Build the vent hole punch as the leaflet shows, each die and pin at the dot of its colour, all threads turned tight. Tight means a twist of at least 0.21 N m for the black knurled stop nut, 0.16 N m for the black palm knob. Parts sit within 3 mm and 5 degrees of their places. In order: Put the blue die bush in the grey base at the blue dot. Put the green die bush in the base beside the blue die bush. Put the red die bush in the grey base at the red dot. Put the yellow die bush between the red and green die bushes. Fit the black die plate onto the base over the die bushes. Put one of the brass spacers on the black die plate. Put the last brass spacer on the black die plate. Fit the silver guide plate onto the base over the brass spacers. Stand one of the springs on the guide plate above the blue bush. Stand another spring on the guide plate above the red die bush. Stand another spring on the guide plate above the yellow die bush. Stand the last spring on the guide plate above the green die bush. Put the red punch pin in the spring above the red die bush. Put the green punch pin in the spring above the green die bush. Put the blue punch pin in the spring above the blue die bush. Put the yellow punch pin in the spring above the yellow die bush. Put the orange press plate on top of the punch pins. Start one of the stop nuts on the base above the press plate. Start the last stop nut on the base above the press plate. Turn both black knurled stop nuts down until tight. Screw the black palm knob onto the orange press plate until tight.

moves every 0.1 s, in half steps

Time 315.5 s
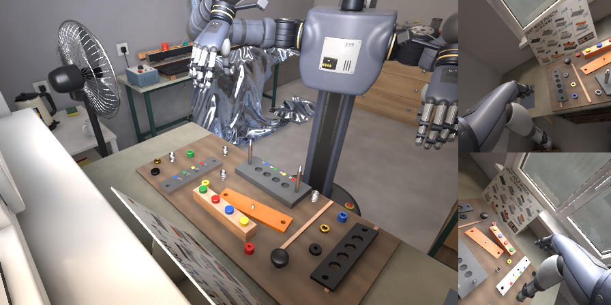C534 R488563434500600500454500411096t515488623i521606624m504606625r487607622l472604602e469550522 L604578388500600500546500589096t515512623i521394624m504394625r487393622l472396602e687568415

hold
B505500494
B518500480
R497502499 L496502497 B533499464
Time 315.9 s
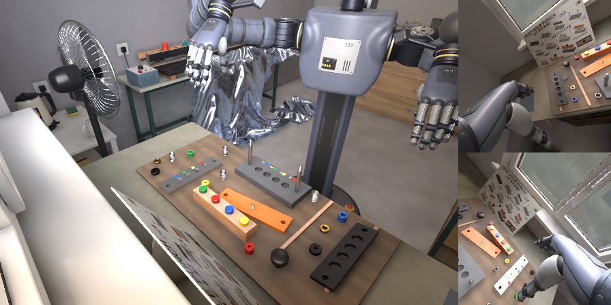C534 R484562435499600499451499413096t515488623i521606624m504606625r487607622l472604602e467550522 L598577385499600499549501587096t515512623i521394624m504394625r487393622l472396602e683568411

R490506494 B542498455
B540498457
R496502500 B528499471
hold
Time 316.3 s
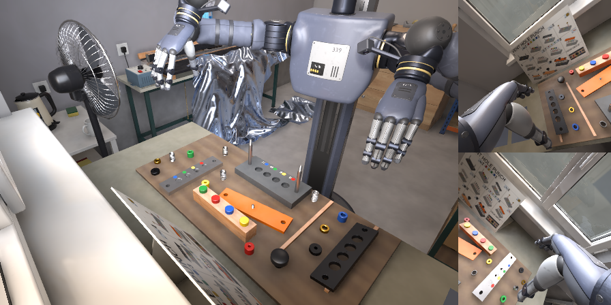C534 R463564434501600501442501419096t515488623i521606624m504606625r487607622l472604602e460550526 L572579372501600501558499581096t515512623i521394624m504394625r488393622l472396602e660568389

R516490510 L517492511
hold
hold
L491504496
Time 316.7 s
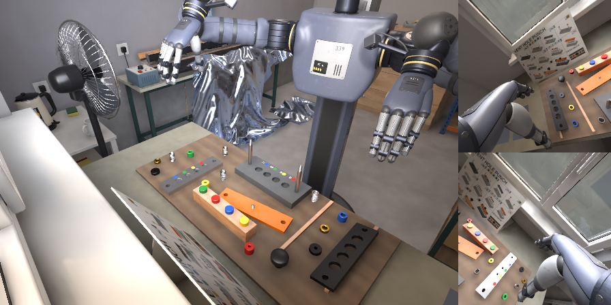C534 R467562436499600499442499418096t515488623i521606624m504606625r487607622l472604602e460549525 L576577375499600500558501582096t515512623i521394624m504394625r487393622l472396602e661568389

hold
hold
hold
hold
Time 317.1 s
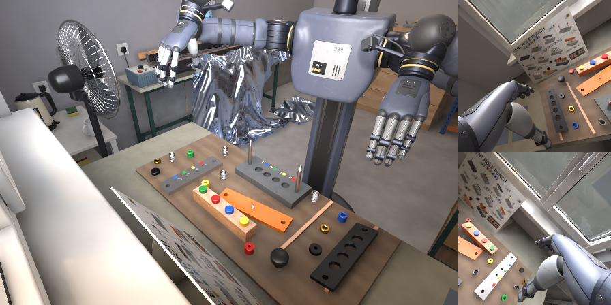C534 R467563435500600500442500419096t515488623i521606624m504606625r487607622l472604602e459550525 L575578374500600500558500581096t515512623i521394624m504394625r487393622l472396602e660568389

hold
hold
hold
Li501500500r500513502l500503502
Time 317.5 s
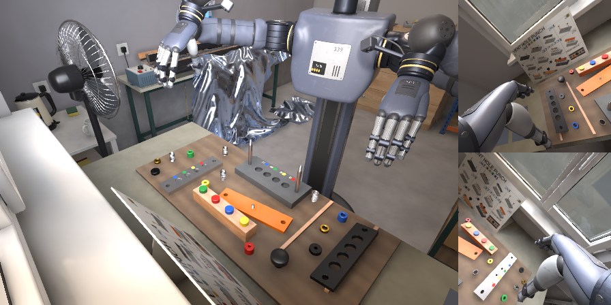C534 R466563435500600500442500419096t515488623i521606624m504606625r487607622l472604602e459550525 L574578374500600500558500581096t515512623i521394624m504394625r488393622l472396602e660568389

Li502500500m501500500r500546492l502524507
Lm502500500r502561468l506556494
Li502500500r503551450l507562465
Lr502523454l505539452
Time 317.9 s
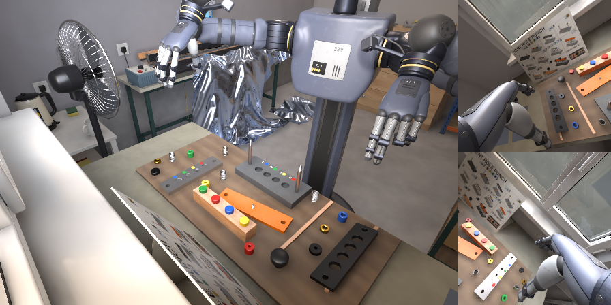C534 R466563435500600500442500419096t515488623i521606624m504606625r487607622l472604602e459550525 L574578374500600500558500581096t515512623i523395624m506394625r490459584l478459586e660568389

Lr501505474l501510466
Ll500498486
Lr500499497
Ll501500497
Ri501500500r500487501l500497502 Lr500500499
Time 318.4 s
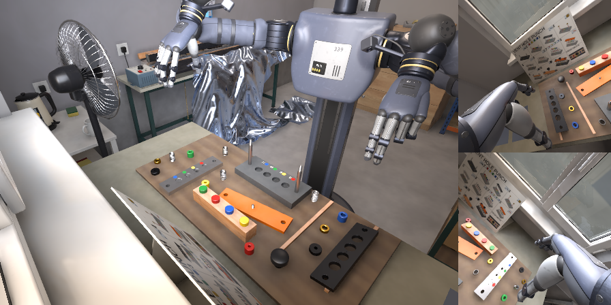C534 R466563435500600500442500419096t515488623i521606624m504606625r487607622l472604602e459550525 L575578374500600500558500581096t515512623i524395624m506394625r490460567l478461561e660568389

Ri502500500m501500500r500460494l502476507
Rm502500500r502439468l506444494
Ri502500500m502500500r503448451l507438465
Rr502474452l505460454
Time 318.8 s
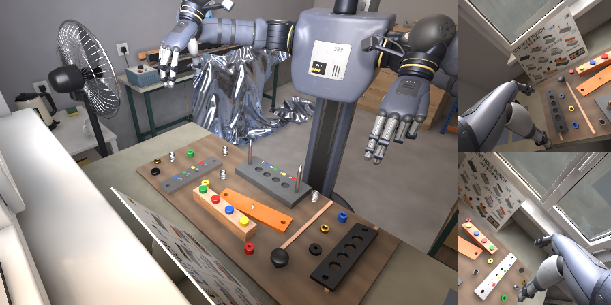C534 R466563435500600500442500419096t515488623i523605624m506606625r489546594l477549597e459550525 L575578374500600500558500581096t515512623i524395624m506394625r490460566l479461560e660568389

Rr501495473l502489463
Rr500500490l500501487
Rl501500497 Lt500498501i500503501m500502500
Rr500500499l501500498 L499514503500504500500t500490501i500513501m500510500
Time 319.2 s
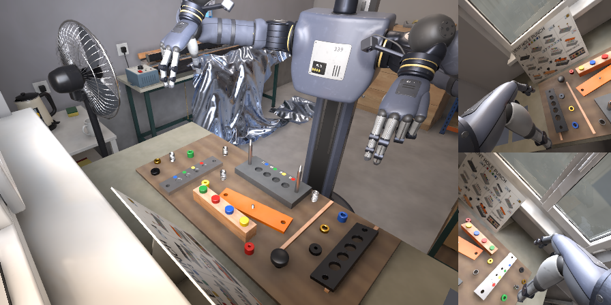C534 R466563435500600500442500419096t515488623i524605624m506606625r490540567l479538562e459550525 L575578374500600500558500581096t515512623i524395624m506394625r490460566l479461560e660568389

Rl500501497 L498534505500512500500t500489501i500515501m500512500
L498562510500520500500t500486501i500512500m500512500
L498586514498528501500t500488500i500510500m500512500
L499600516498532501500t500488500i500511500m500512500
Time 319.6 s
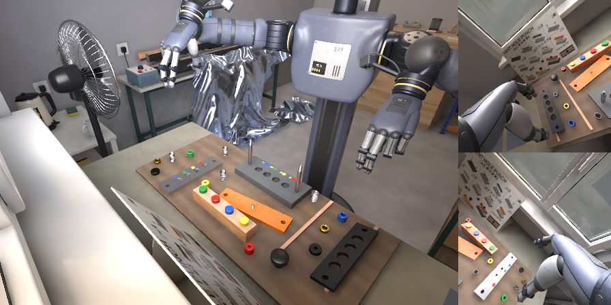C534 R466563435500600500442500419096t515488623i524605624m506606625r490540566l478539559e459550525 L574590376500600500569500573072t515497625i524412626m506409625r490460566l479461560e666573392

L498606517499534503500t500488500i500511500m500512500
L496608518499534503500t500488500i500511500m500512500
L496608518499534503500t500489500i500510500m500512500
L498604517499534503500t500491500i500506500m500505500
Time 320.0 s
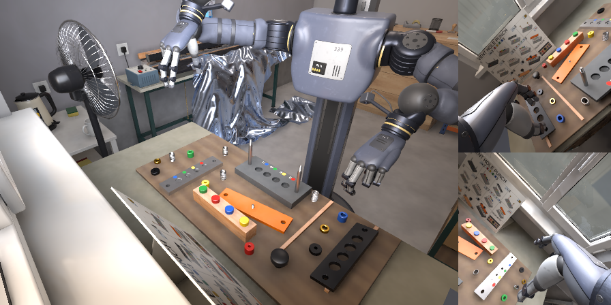C534 R466563435500600500442500419096t515488623i524605624m506606625r490540566l478539559e459550525 L573613379499600499585502553043t515483625i524426626m506424625r490460566l479461560e674579398

L499600516499532503500t500498500i500504500m500505500
L499580512498526501500t500497500
L499554507500518500500t500498499i500503499l500500499
L498530505500510500500t500499500i500501500
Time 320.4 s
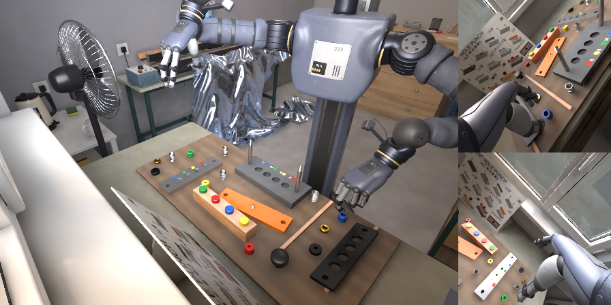C534 R466563435500600500442500419096t515488623i524605624m506606625r490540566l478539559e459550525 L573630382498600499593502536034t515478624i524430626m506429625r490460566l479461560e676583401

L497516504500504500500t500499500
L499506503500502500500i500499500
Le501492497
hold
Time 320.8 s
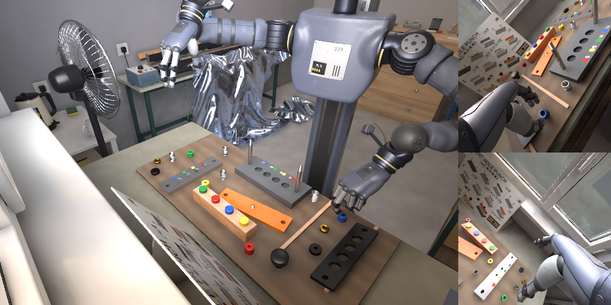C534 R466563435500600500442500419096t515488623i524605624m506606625r490540566l478539559e459550525 L573632382498600499594502533033t515477624i524430625m506429625r490460566l479461559e676583401

hold
hold
L500514500501500502500
L499530498
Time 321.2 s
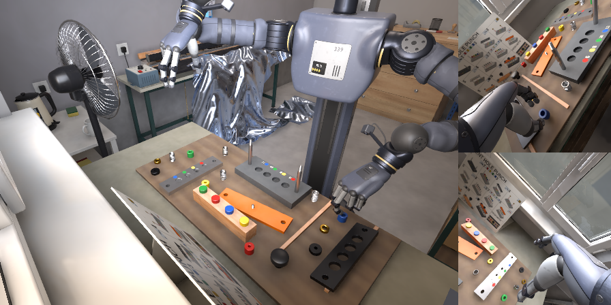C534 R466563435500600500442500419096t515488623i524605624m506606625r490540566l478539559e459550525 L573633382497600499594503534033t515477624i524430625m506429625r490460566l479461559e676583401

L500536500
L500532500t500496500i500503500m500504500
L500520500t500495500i500504500m500505500
L500508500t500495500i500504500m500505500
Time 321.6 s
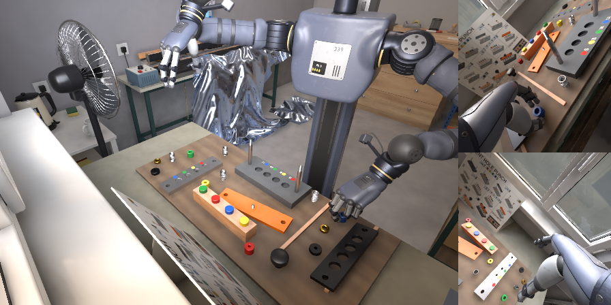C534 R466563435500600500442500419096t515488623i524605624m506606625r490540566l478539559e459550525 L573640382497600499594503533027t515474624i524432625m506432625r490460566l479461559e676585402

Lt500495500i500504500m501505500
Li500504500
Lt500493498m500503498r500500499
Lt501486495i499506498m499507497r500500497l500500498
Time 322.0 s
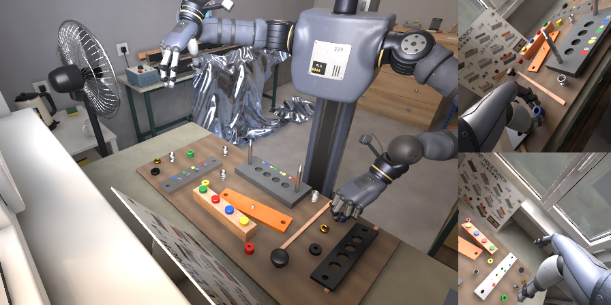C534 R466563435500600500442500419096t515488623i524605624m506606625r490540566l478539559e459550525 L573640382497600499594503533019t516470624i524436625m507436625r490460566l479461559e676585402

R501502502t500504501i500493501m500496500 L500496500t501484495i499507498m499507497l501500497
R499516507500496500500t500512501i500485501m500488500 L500480500t501487496m500507498r500500497
R498536513500490500500t500511501i500486501m500488500 L500458500t500486496i499508498m500508497r500500497l501499497
R493562522500484500500t500513500i500489500m500488500 L499432503t500487496r500500497
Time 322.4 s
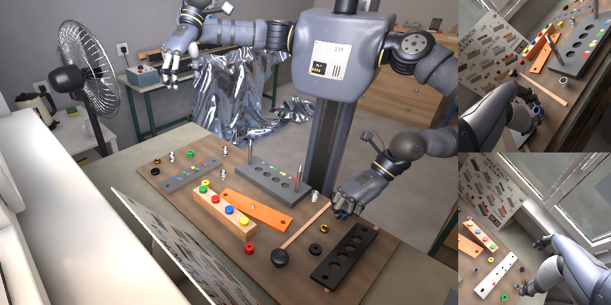C534 R466567436500600500445500417082t515498624i524592626m506596625r490540566l478539559e459552528 L573636382497600499594503534016t516468624i524437625m506437625r490460562l479461556e676584401

R492580529498480501500t500512500i500489500m500488500 L499412503i499507498m500507497r500500497l500500498
R492592531498476501500t500513500i500489500m500488500 L497402504t501488497i499506498m500506498r500499497l500500498
R492594533498476501500t500513500i500489500m500488500 L494402505t500489497i499505498l500500498
R492596533499476498500t500512500i500488500m500488500 L479410520t500490497m500505498r500499498l500499498
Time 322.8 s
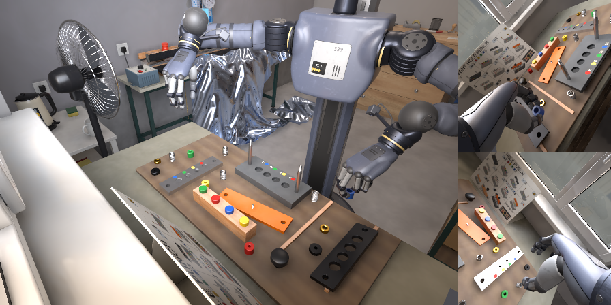C534 R464585443499600499459499409054t515512624i524579626m506582625r490540566l478539559e459560541 L572616383497600499594503534016t515468624i524437625m506437625r490460559l479460553e676578399

R492596533499476498500t500510500i500495500m500488500 L460422536r500499498l500499498
R490598532498474501500t500508500i500494500m500495500 L440450554t500491497i499504499
R490598532498474501500t500502500m500496500e514512553 L428476565r500499499l500499499
R492596533498476501500t500499500i500499500m500499500e514508545 L424498571r499499499
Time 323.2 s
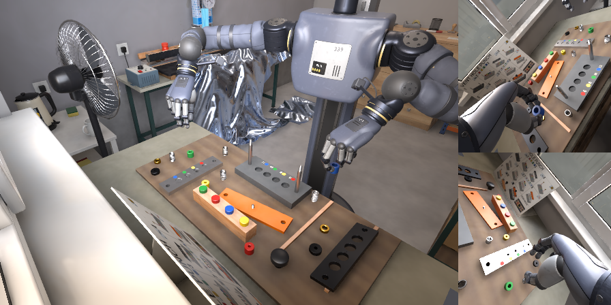C534 R463606450499600498477498403035t515522624i524571626m506573625r490540566l478539559e462565554 L561605393497600499594503534016t515469624i524437625m506437625r490459557l478459551e662581393

R492594533499476498500t500503499i500497499m500496499r500500499e512506536 L422508572t501489497i499505498
R492592531499476498500t500502500i500500499m500499500r501500500 L422510572t501488497r499499499
R491584530498480501500t500504499i500497499m500498499r500500499 L422510572r500499499e394518492
R493564522498484501500t500507499i499497500m500497499r500500497l501500498 L422510572i499506499m500506498
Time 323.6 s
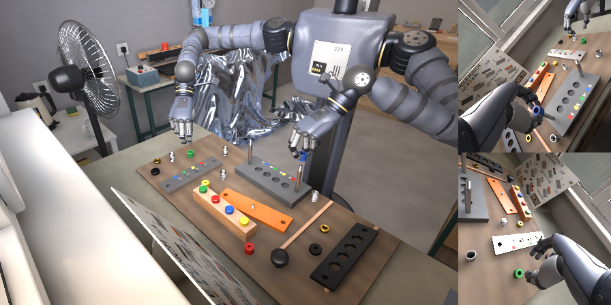C534 R461625456500600498494498400031t515524624i524569625m506570625r490540566l478539559e464566560 L544607408497600499594503534016t516468624i524437624m506437625r490458556l478458551e640586389

R498540514500490500500t500499500i500501500m500501500r499500500l501500500 L423510574t501488496
R499520507500494500500t500498501i500502501m500501501r500500501l500500501 L424514571
R500512504 L427524567t500489497
L438544559t500490497i499505498m499505498
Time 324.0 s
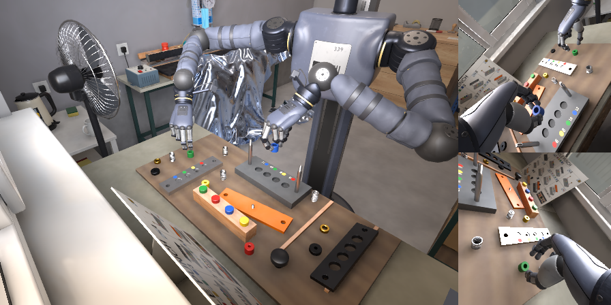C534 R460632458500600497499497400031t515524624i524570626m506570625r490540566l479539560e465567561 L528610423497600499594503533016t516468624i524437625m507437625r490457556l478458551e617590392

L451564548500500500500t500491497
L468578530e479536524
L483582515t500491498e500534518
L496566505t500489497i499506499m500506498
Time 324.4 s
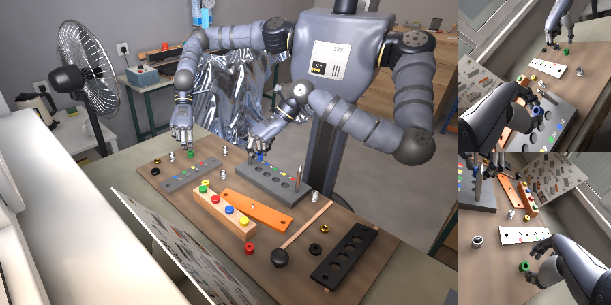C534 R460632458500600497499497400032t515523625i524570626m506570625r490540566l478539560e465567561 L520625431498600499594502534016t516468624i524437625m506437625r490457556l478458551e611597398

L501544502t500488497
L502524499t500487496i499507498
L500514500
Lt500489497i499506498
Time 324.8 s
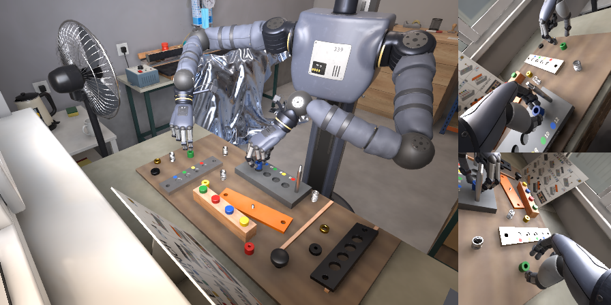C534 R460632458500600497499497400032t515523625i524570626m506570625r490540566l478539560e465567561 L520632431497600499594503534016t515468624i524437625m506437625r490457556l478458551e613600399

Lt501490497
Lt501491498i499505499m500505499
Li499504499
Lt500491498
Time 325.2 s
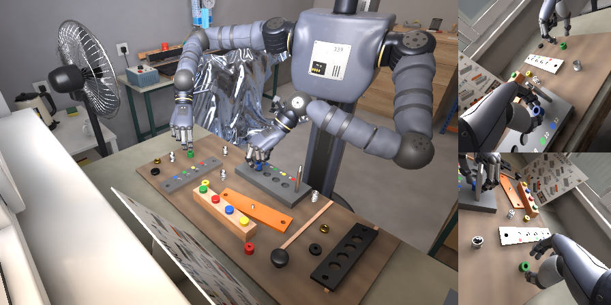C534 R460632458500600497499497400032t515523625i524570626m506570625r490540566l478539560e465567561 L520632431497600499594503533016t515469624i523437625m506437625r490457556l478458551e613601399

L502500499t500492498m501504498
Lt500494498i500503499m501503498
Lt500495499m500502499r500500501
R500502500 L500500500499500498500t500495499i500502499l501500501
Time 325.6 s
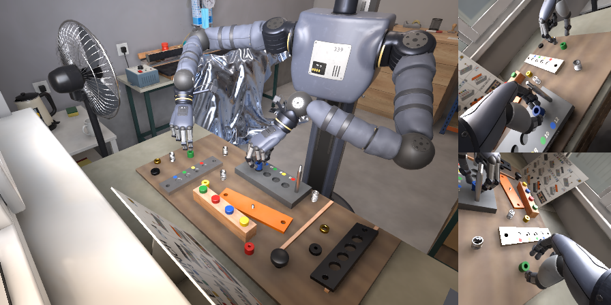C534 R460632458500600497499497400032t515523625i524570626m506570625r490540566l478539560e465567561 L520632431497600499594503533017t515469624i524437625m506437625r490457556l478458551e613601399

R500516500 L499500498503500489500t500494498i499503499m500503499r500500502
R503530501 L499502498506500481500t500493498r500500501
R503536501 L499502498505500484500
R500534500t500505500i500495500m500496500 L497504499t500492498i500504499m500504499r500500499
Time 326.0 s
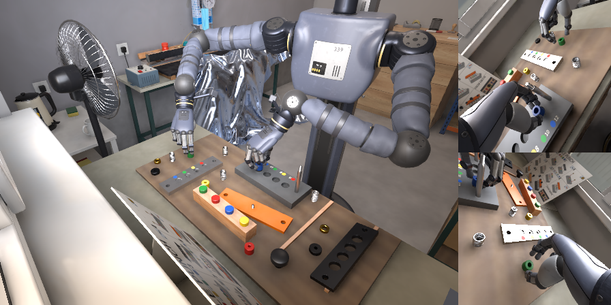C534 R461637458500600497499497400032t515523625i524570626m506570625r490540566l478539560e465569561 L520633431507600502594493533017t515469624i523437625m506437625r490457557l479458552e609599399

R500520500t500506500i500494500m500495500 Lt500491498l500500499
R500508500i500494500m500495500 L499504498i499505499m500505498
Rt500501500i500498500m500499500 L500504500497500506500r500499499
Rt500507498i500496499m500496499r500500499l501500499 L504506503495500512500t501492498i499504499
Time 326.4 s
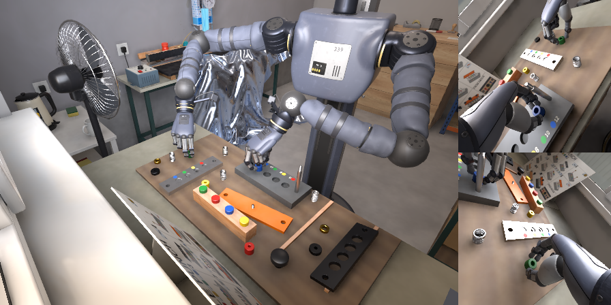C534 R461640458500600497499497400021t515529625i524564626m506565625r490540566l478539560e465570560 L519634430506600501594494534017t515469624i523437625m507437625r490457556l478458551e610599399

Rt501514496i499493498m500493498r500500497l501500497 L506508503496500513500t501493498m500504499
Rt501517495i499491497m500492497 L505508502498500513500i500503499m500503499
Rt501514496r500500497 L504506500497500508500t500494498
Rr500500497l501500497 Li500502499r500501501l500500501
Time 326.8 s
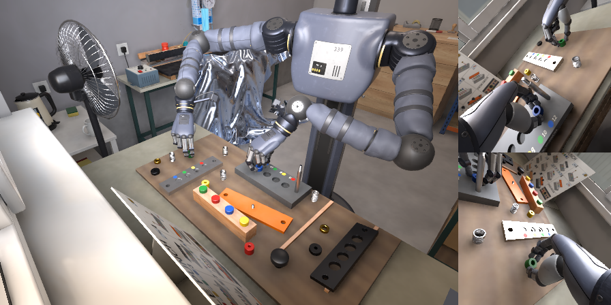C534 R461640458500600497499497400016t515532624i524563625m506563625r490540563l479539557e465570560 L520636431498600499594503534017t515469624i524437625m507437625r490457556l478458551e614602400

Rt501512497i499493498 Lt500495499
Rt501511497i499494498m500495498r500500497 Lt500493498i499503499
Rt501510497m500496498r500500497l500500498 Lt500494499
Rt501509498i499495499m500496499l500500498 Lt500498500i500501500m500501500
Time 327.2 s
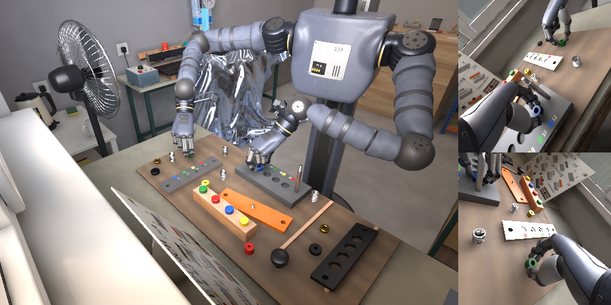C534 R461640458500600497499497400016t515531624i524562625m506563625r490540560l479539554e465570560 L520636431498600499594503534017t515469624i524437625m507437625r490458557l478458552e614602400

Rt501508498m500497499r500501497l500501498 Lt500501500i500499500m500499500
Ri499496499 Lt500502500i500498500m500498500
Rt501507498l500501499 Lt500504500i500496500m500497500
Rt500506498i499496499m500497499r499501499l500501499 Lm500497500
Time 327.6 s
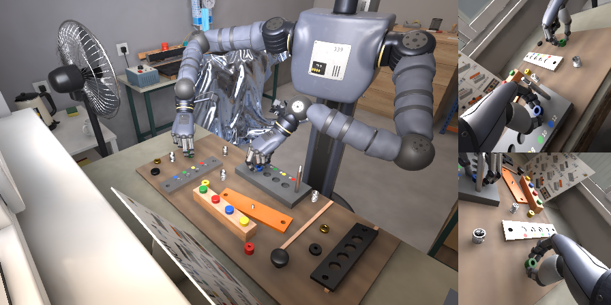C534 R461640458500600497499497400017t515531624i524563625m506563625r491541557l479540552e465570560 L520635431498600499594503534021t515471624i524435625m507435626r490458557l478458552e614602400

Rm500498499r499502500 Li500498500
Rt500506499i499497499 Lt500503500i500501500
R500496500i499496499 L500496500i500501500
R504480498t501508498m500497499r500501499 L500480500
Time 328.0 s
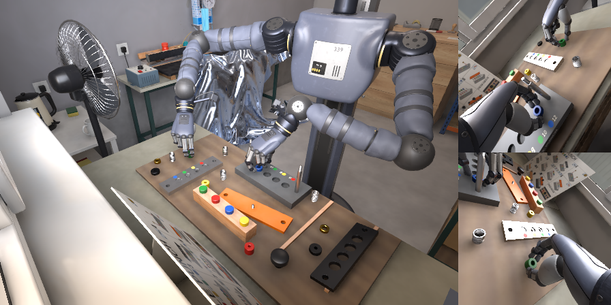C534 R461640458500600497499497400017t515531624i524563625m506563625r490542557l479541552e465570560 L520635431498600499594503534026t515474624i524433625m507433626r490458557l478458552e614602399

R512464496l500501500 L499464494t500503500i500497500m500497500r500501502l500501501
R535454484t501507498 L494462467t500502500r500501504l501502503
R561452470500498500500t501506499 L490472433500498500500i500497500l500501502
R579452457 L486482408500496500500l501502503e516468478
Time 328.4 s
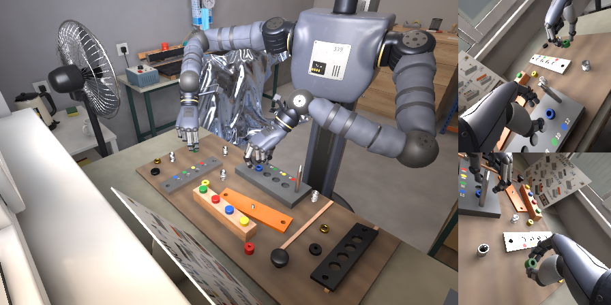C534 R468631455500600497499497400017t516531624i524563626m506563625r490543556l478542551e464569559 L519628424498600498594503534031t515476624i524431625m507430626r490459560l478460554e614598397

R584456454t500505499m500498499r500500501l500499501 L484490400500496500500r500500502l501502503
R587456455i500497499r500499501 L482492397500496500500
R586456458t500505498l501499501e487506439 L483494398r500500502l500500502
R585456456t500504499m500499500r500499501l501500501 L483492398500498500500r500500502
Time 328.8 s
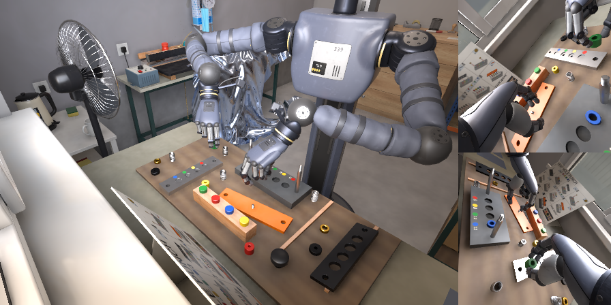C534 R486621446500600497500497400017t515531624i524563625m506563625r490542557l478541552e462571548 L515627402498600499593502536031t515476624i524430625m507430626r490459563l479462557e617592393

R585456456i499498499r500500502l501500502 L483494398500496500500l500500501
R587456455t501506498i499497499m500498499l500500501 L482494397r500500502l500500502
R585456456t501507498i499496499m500497499r500500499 L483494398499496503500
R586456458t501508498r500500498l500500499 L483492398
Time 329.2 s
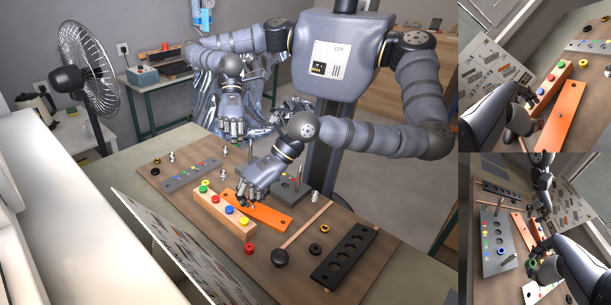C534 R504612436500600497500497400017t516531624i524563625m506563625r490542559l478541554e460573530 L512625380498600499592502539031t515476624i524430625m507430626r490459565l478462559e615588392

R586460458t501510498i499494499m500496499r500501498l500501498e508494399 L482496401498496501500r500501501
R585480456m500495498r500501498e518498396 L483506407
R580508459i499494498e525512406 L485518420500496500500
R559546470t500508498i499495499m500496499e523532441 L492528450
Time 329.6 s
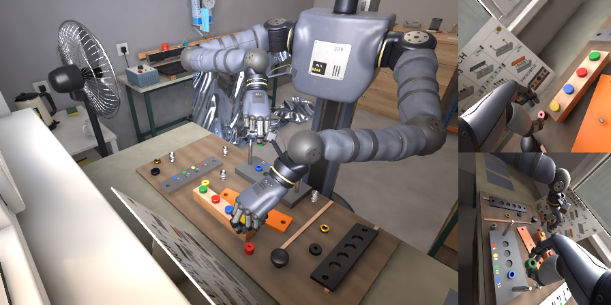C534 R522608427500600497500497400016t516531624i524563626m506563625r490543556l478542552e464573508 L508627361498600499591502541031t515476624i524430625m507430626r490460566l478462560e608585393

R532576483t500506498i499496499m500498499e518544477 L496530479
R513590495t500505498i500497499r500500501 L499524498
R504586500t500503499i500497499m500499499r500499502l501499501 L500512500
R500568500i500498499m500499500r500499503l501499502
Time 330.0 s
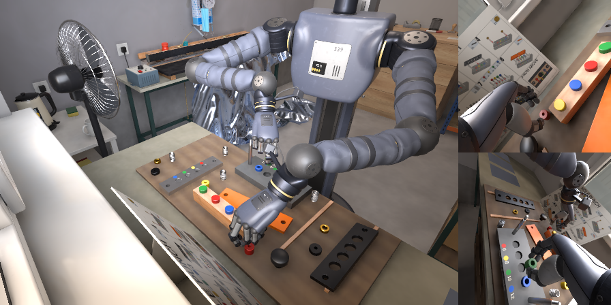C534 R526625425500600497500497400017t515530624i524563625m506563625r490543557l478542552e467583506 L508631358498600499591502541031t515476624i524430625m507430626r490460566l478462560e607586394

R498544501t500507499i499496499m500498500
R498524501t501509498m500497499r499500500
R501512502i499495499m500496499r500501498l500501499
Rt501507498
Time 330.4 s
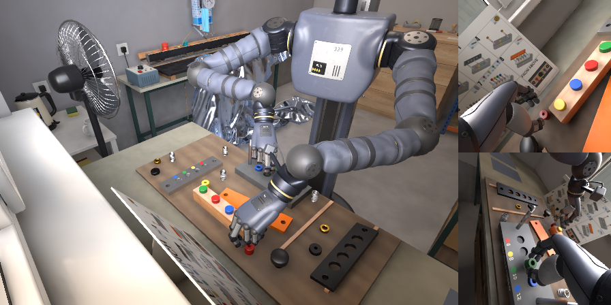C534 R526632425500600497500497400017t515531624i524563626m506563625r490542558l478541553e468587508 L508631358498600499591502541031t515476624i524430625m507430626r490460566l478462560e607586394

R500500500t501506499i499496499m500497499
Rt500505499l500499500
Rt500504499i500497499m500498499r500499501l501499501
Rt500503499i500498499m500499499r500499502l501499502
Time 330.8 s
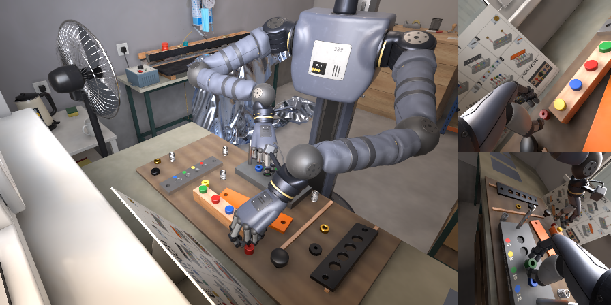C534 R526632425500600497500497400017t515530625i524563626m506563625r490543557l478541552e468587508 L508632358498600499591502541031t515476624i524430625m507430626r490460566l478462560e607586394

Rm500499500r500499503l501499503
Rt500503499r500499503
Rt501505499i499497500
Rt501507499m500497499 L500502500
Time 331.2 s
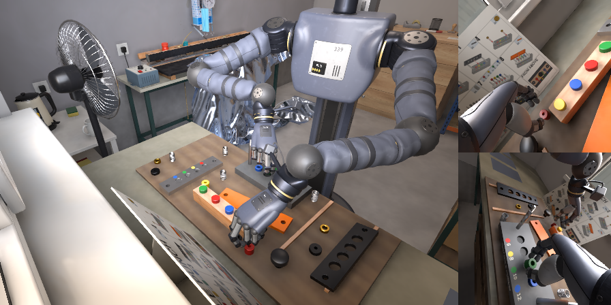C534 R526632425500600497500497400018t515530624i524563625m506563626r490541561l479540555e468587508 L508632358498600499591502541031t515476624i524430625m507430626r490460566l478462560e607586394

R500502496512500501500i499496499r499500499l500500499 L501516502
R498504492521502501500t500505499i500497499 L503530501
R500504491516502501500t500504499m500498499 L502538499
R500504496t500503499i500498499m500499499 L502536499t500497500i500503500m500505499
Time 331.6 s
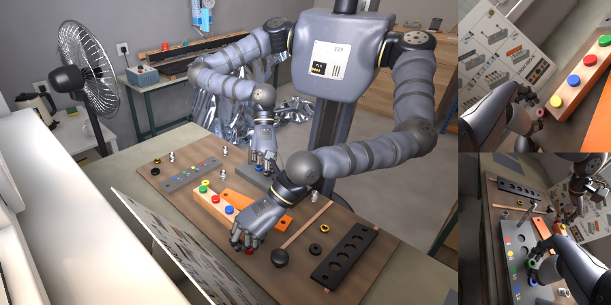C534 R526633424500600507499507400017t516530625i524563626m506563625r490541560l479540555e469585503 L508637358498600499591502541031t515476624i524430625m507430626r490460566l478462560e607589395

R499504498t500502499r500500501l500500501 L501522502t500496500i500504500m500506499
R500504500r500500502l500500502 L501508502
R501506502493500499500m500499500r500500503 Lt500496500i500504500m500504500
R502506504487500500500t501507499i499497500m500498500r500500501 Lt500497500i500504500
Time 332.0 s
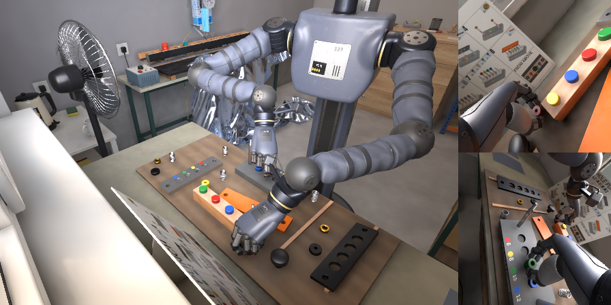C534 R526634424500600505499505400018t515530624i524563625m506563625r490541562l478540556e469586504 L508640358498600499591502541022t515472624i524434625m507435625r490460566l478462560e606590395

R501508506485500501500t501509498i499496499m500497499r500500499l501500499 L500500500t500497500
R501508506488500499500r500500497l501501498 Lt500496499m499502499
R499504503493500499500t501506498i499496499 Lt501489497i499504499m499505498r500500497l501499498
Rt500505498i499497499m500498499r500501498l500501498 Lt502483495i498507498m499508497
